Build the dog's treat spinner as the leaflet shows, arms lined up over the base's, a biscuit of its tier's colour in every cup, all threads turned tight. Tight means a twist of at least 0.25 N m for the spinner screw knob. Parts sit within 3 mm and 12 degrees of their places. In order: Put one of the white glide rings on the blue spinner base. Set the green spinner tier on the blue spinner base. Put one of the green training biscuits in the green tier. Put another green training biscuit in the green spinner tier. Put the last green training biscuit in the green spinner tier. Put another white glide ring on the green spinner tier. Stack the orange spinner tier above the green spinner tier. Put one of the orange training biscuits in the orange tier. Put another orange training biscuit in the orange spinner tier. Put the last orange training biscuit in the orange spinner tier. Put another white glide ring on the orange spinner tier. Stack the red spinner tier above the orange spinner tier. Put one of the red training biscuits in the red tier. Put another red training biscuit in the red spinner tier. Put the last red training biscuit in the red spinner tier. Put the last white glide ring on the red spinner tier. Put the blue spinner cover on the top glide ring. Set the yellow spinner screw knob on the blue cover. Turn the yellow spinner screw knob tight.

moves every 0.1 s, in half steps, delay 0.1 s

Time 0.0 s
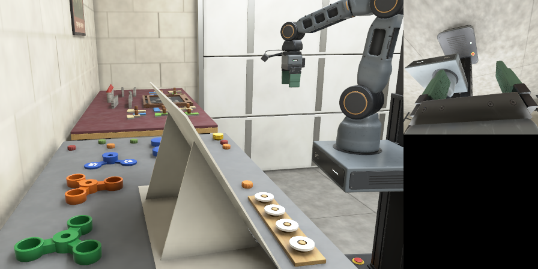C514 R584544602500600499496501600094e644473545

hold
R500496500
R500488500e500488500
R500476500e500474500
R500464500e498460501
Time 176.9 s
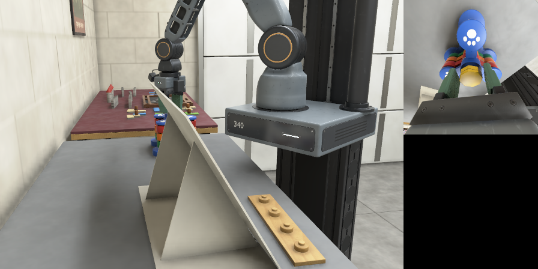C514 R474558548500600500553500585050e519438527

R500500500500390500500
R500500500500390500500
R500500500502392499500
R500500500502390499500
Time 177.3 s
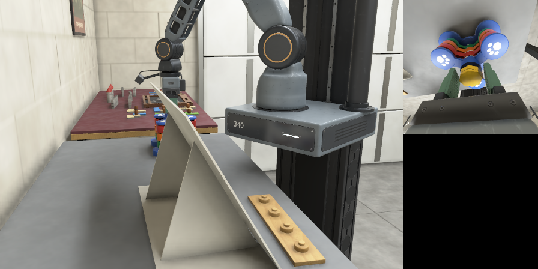C514 R474558548500600499478501598050e519438527

R500500500500390500500
R500500500500390500500
R500498500500392500500
R499498498500392500500
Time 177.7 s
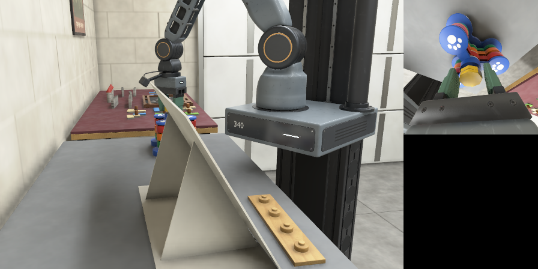C514 R474558548500600500410500544050e519438527

R500500500500392500500
R500500500500390500500
R500500500500398500480
R500500500500434500500
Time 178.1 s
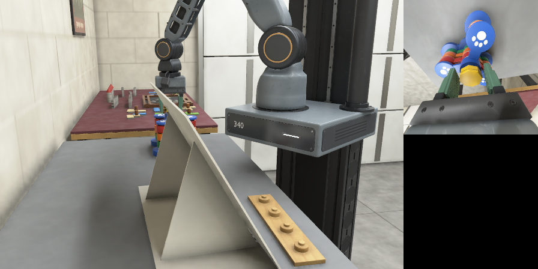C514 R474558548500600500402500478050e519438527

hold
R500500500500496500500
hold
hold
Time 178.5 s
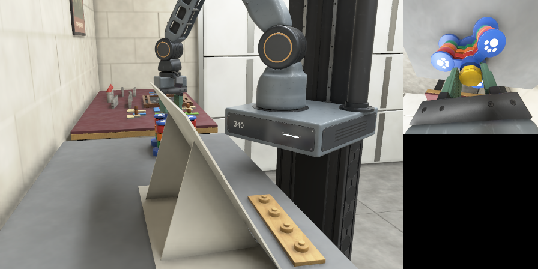C514 R474558548500600500413500450041e519438527

R500500500500508500500
R499500498500544500500
R499500498500584500500
R499500498500606500500
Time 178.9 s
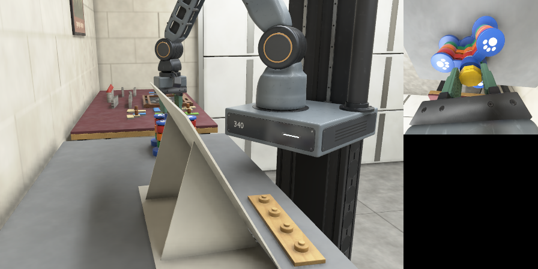C514 R474558548500600500408500461040e519438527

R499500498500608500500
R499500498500608500500
R499500498500610500500
R499500498501610502500
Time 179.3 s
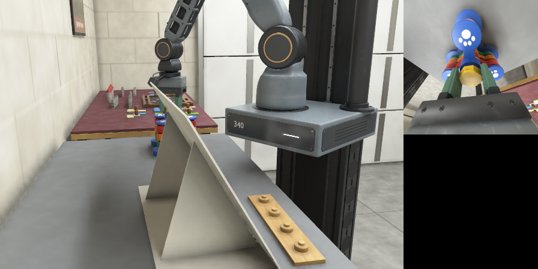C514 R474558548500600500407500536040e519438527

R499500498501610502500
R499500498501610502500
R499500498501612502500
R499500498501612502500
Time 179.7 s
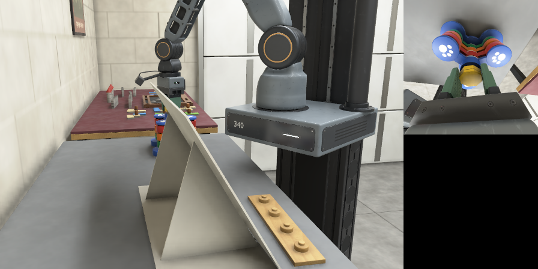C514 R474558548500600500459501591040e519438527

R499500498500610500500
R499500498500610500500
R499500498500610500500
R499500498500610500500
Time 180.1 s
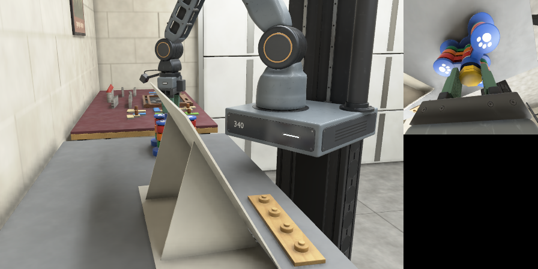C514 R474558548500600499536500593040e519438527

R499500498500608500500
R499500498500610500500
R500500500500610500500
R500500500500610500500
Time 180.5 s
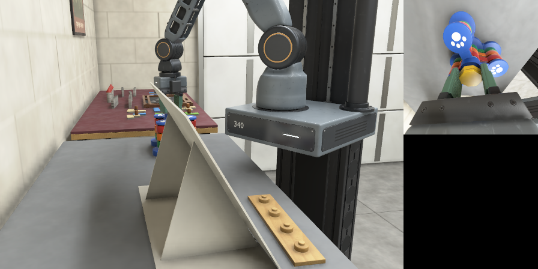C514 R474558548500600499595500532040e519438527

R500500500500610500500
R500500500500610500500
R500500500500610500500
R500500500500608500500
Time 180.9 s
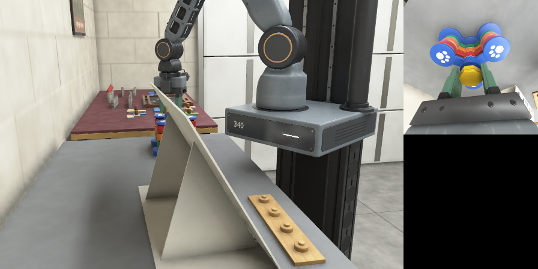C514 R474558548500600500593500464040e519438527

R500500500500610500500
R500500500500612500500
R500500500500608500500
R500500500500610500500
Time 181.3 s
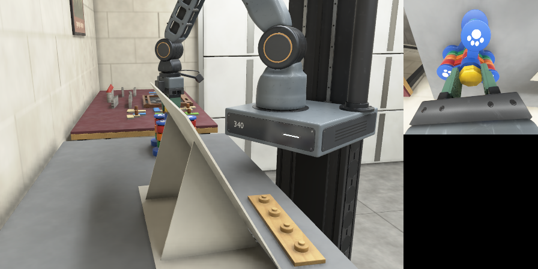C514 R474558548500600500540500408040e519438527

R500500500500602500500
R500500500500564500500
R500500500500526500500
hold
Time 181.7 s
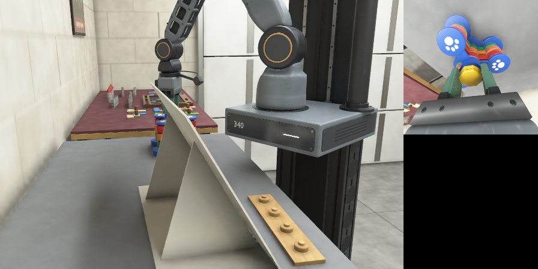C514 R474558548500600500475500403040e519438527

hold
R500500500500500500510
hold
hold
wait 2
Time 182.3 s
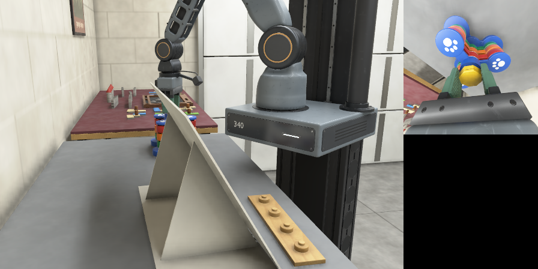C514 R474558548500600500473500404044e519438527

hold
R499500498500492500500
R499500498500456500500
R500500500500416500500
